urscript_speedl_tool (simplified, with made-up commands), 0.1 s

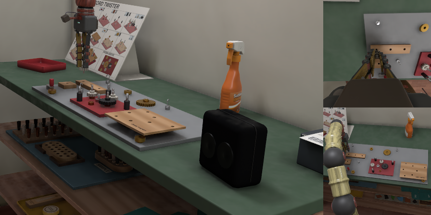R -273 333 1810, 0 100 -1, 61 -1 -79, 14. Base. Camera 435, 2 26 97, 100 -7 0

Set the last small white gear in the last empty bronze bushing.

speedl(in_tool([-0.061, 0.140, -0.112, 0.00, 0.01, 0.04]), a=5)
rq_move(239)
set_base([0.000, 0.000, 0.00])
